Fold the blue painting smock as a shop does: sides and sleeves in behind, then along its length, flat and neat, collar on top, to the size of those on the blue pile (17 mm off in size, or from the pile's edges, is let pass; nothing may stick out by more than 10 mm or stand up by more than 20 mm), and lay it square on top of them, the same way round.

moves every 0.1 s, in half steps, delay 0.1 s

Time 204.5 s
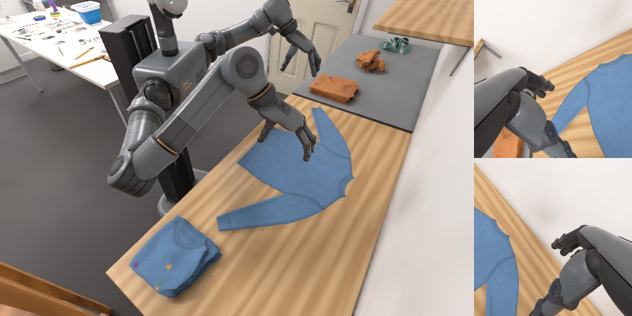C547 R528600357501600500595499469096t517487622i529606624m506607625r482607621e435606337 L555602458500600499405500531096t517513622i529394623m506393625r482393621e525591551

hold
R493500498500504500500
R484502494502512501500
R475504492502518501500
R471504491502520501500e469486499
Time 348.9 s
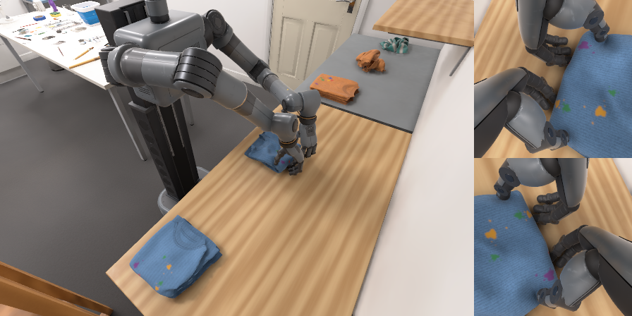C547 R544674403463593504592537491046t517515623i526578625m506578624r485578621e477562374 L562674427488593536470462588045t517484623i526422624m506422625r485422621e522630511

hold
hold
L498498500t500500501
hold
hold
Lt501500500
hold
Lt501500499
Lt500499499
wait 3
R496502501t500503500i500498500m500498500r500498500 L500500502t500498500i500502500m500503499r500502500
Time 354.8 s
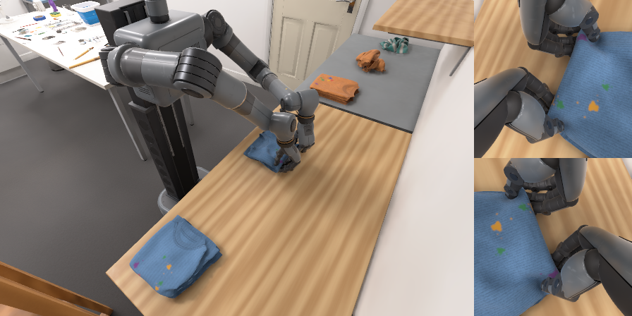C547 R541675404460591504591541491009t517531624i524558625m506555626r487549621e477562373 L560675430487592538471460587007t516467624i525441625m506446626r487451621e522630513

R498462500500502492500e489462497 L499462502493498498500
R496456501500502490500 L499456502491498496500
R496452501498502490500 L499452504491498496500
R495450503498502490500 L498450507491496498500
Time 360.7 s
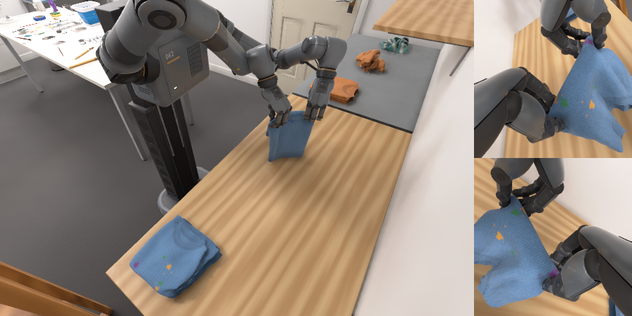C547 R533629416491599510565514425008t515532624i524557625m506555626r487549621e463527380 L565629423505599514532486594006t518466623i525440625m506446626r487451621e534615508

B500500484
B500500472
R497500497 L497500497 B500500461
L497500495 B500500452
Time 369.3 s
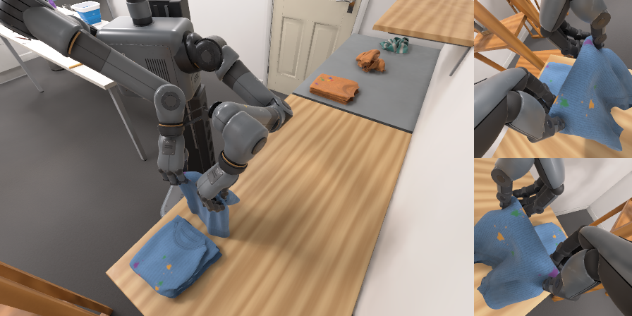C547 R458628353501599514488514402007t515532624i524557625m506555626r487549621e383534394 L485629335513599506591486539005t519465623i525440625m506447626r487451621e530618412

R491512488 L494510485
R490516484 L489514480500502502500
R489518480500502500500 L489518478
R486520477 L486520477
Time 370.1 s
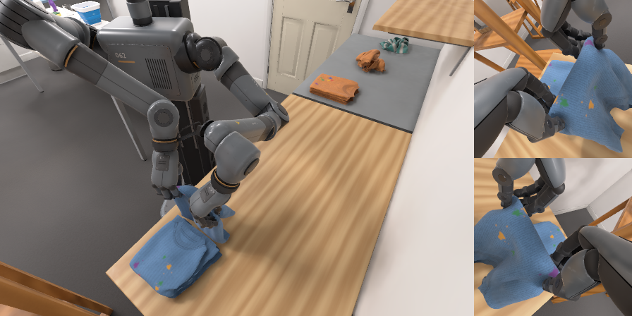C547 R454636345501599514487514402007t515532624i524557625m506555626r487549621e381539391 L480636326513599505591486538005t519465623i525440625m506447626r487451621e526619406

R474522467504502499500e492514492 L473522465501502498500
R473522465 L473522465501500498500
R473524465504500499500 L473522465501500498500
R471524466504500499500 L473522465499500496500
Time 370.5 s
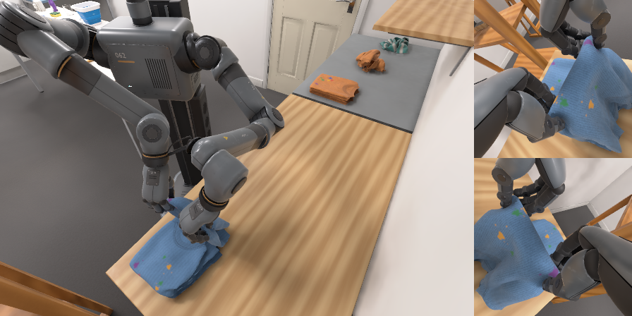C547 R448641338502599516486516402007t515532624i524557625m506555626r487549621e379543389 L474641318515599506592484537005t519465623i525440625m506447626r487451621e521619399

R471524466504500499500 L471524464499502496500
R471524466504500499500 L471524466501502496500
R471524466504498499500 L471524466501502496500
R471524466506498499500 L474524467501502496500
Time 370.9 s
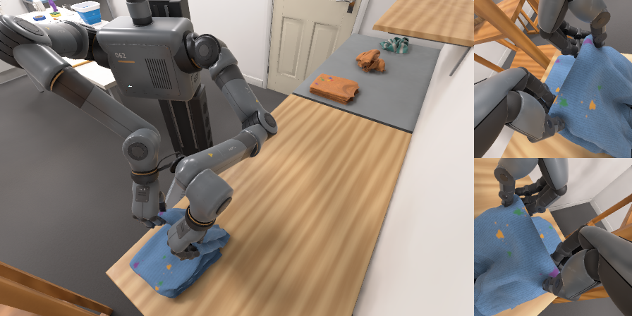C547 R441647329503598520487520403007t515532624i524557625m506555626r487549621e375550386 L467647310518598507591480536005t519465623i525440625m506447626r487451621e512617391

R474524467506498499500 L474522469501502496500
R474522469504498501500e496524493 L474520469501502494500
R475522471504498501500e499524494 L475520471501502494500
R477520473506498499500e497524495 L477520473501502494500
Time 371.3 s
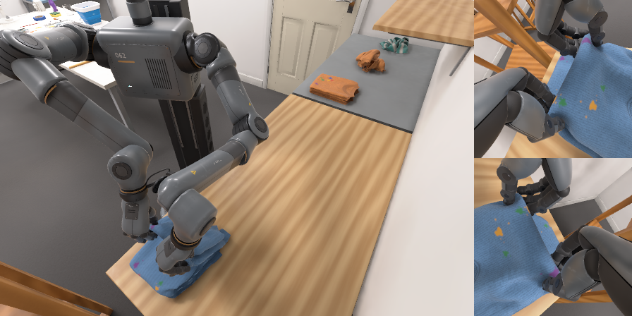C547 R436652322502597524489524404007t515532624i524557625m506555626r487549621e374556384 L461652303522597509591476534005t519465623i525440625m506446626r487451621e505615384

R479518474506498499500e496528493 L479518474501502494500
R482516476506498499500e495526495 L482514478501502496500
R483514479506498499500 L483514479501502496500
R486512483506500501500 L486512483501502494500
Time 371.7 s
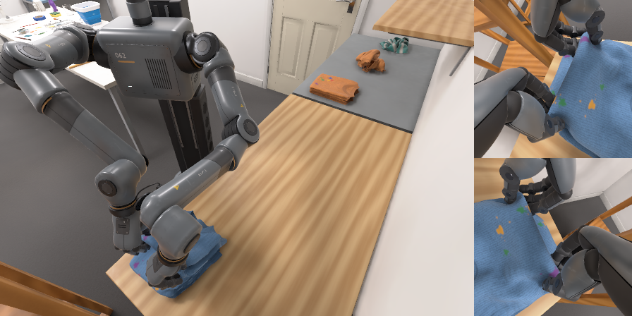C547 R432655317503596528490528405007t515532624i524557625m506555626r487549621e373560383 L458655298526596510590472533005t519465623i525440625m506446626r487451621e499613380

R489510488504500501500 L489508488501502496500
R494504493 L496504493
hold
R500500502
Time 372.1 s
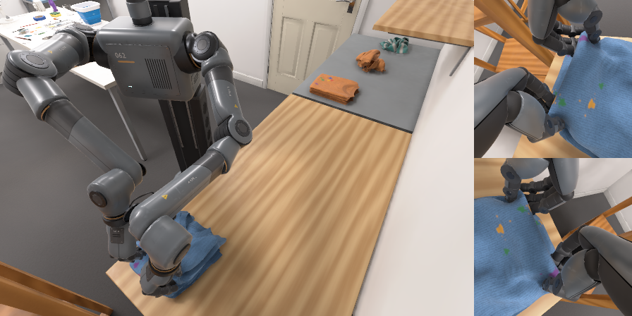C547 R429657314503595531491531405007t515532624i524557625m506555626r487549621e373564382 L455657295529595510590469531005t519465623i525440625m506446626r487451621e494611377

hold
hold
hold
hold
hold
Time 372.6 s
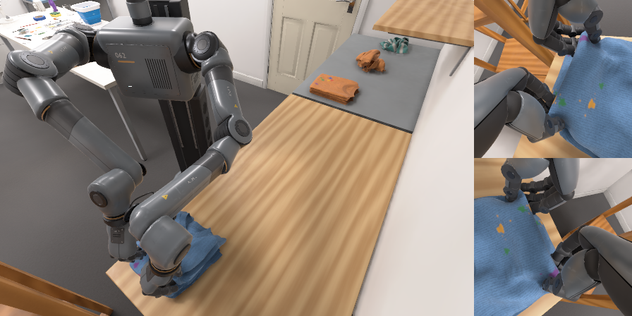C547 R429657314503595531491531405007t515532624i524557625m506555626r487549621e373564382 L455657295529595510590469532005t519465623i525440625m506446626r487451621e494611378

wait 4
R495502497502500500500 L497502497500500498500
R492506494 L492506494501500498500
R491508490504498499500 L489508490501502496500
R488510486506498499500 L488510486501502496500
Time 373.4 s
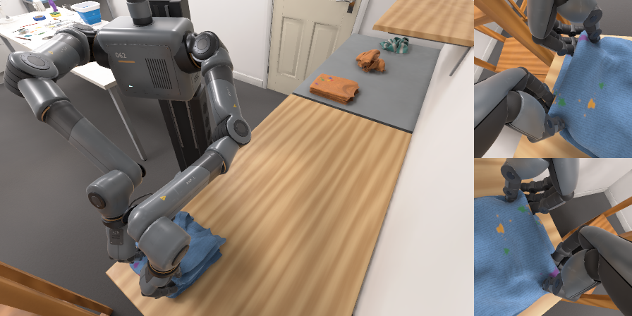C547 R429658313503595532491532406007t515532624i524557625m506555626r487549621e373567382 L454658294530595511589468531005t519465623i525440625m506446626r487451621e492610376

R486512485 L488510484501500496500
R488512486504500501500 L488512484501500496500
R488512486504500501500t503519494 L488512486501500496500
R488512486504500499500 L489512488501502496500
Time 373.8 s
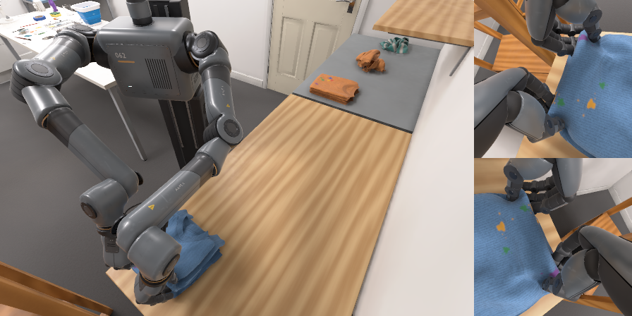C547 R426660311503594535492535407007t515532624i524557625m506555626r487549621e374570382 L452660291533594512589465531005t519465623i525440625m506446626r487451621e487608374

R489512490 L491510490
R490510492502500500500 L492508492500500498500
R493508496
L497502497
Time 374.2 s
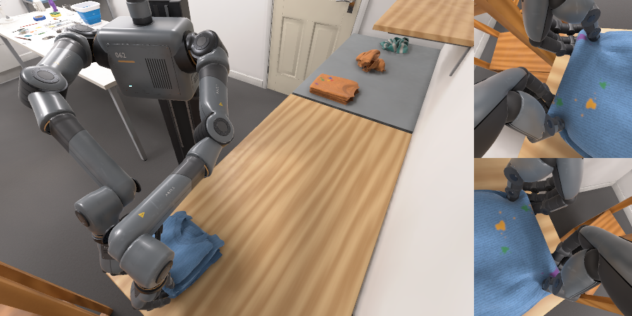C547 R425662308504593538492538408008t516532624i524558625m506555627r487549621e375575382 L450662289535593512588463530005t519465623i525440625m506446626r487451621e481605372

hold
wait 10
L501502498
hold
hold
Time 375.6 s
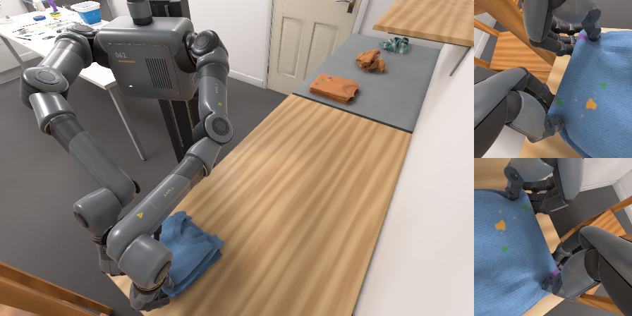C547 R424662308504593538492538408008t516532624i524558625m506555627r487549621e375575382 L450662289535593512588463530005t519465623i525440625m506446626r487451621e480605372

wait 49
R497502497 L497498497
R495498495 L497496495
R492496494 L494494493
R492496494 L494494493
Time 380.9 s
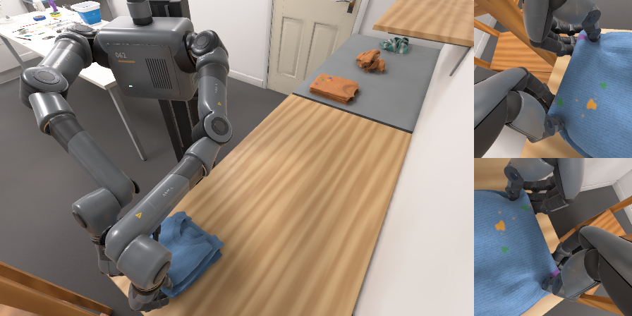C547 R424662308504593538492538408008t516532624i524558625m506555626r487549621e375575382 L450662288535593512588463530005t519465623i525440625m506446626r487451621e480604372

R492498492 L494496493
R490502492 L494500491
R492504494 L494504491
R494504493 L494504493
